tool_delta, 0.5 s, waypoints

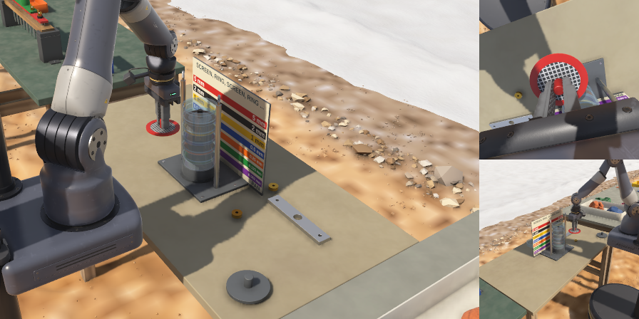R -170 742 1358, 0 100 1, -59 -1 81, 15. Base. Camera 975, 3 53 85, 100 -5 0

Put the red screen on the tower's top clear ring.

R416514441501500499492 B500500500
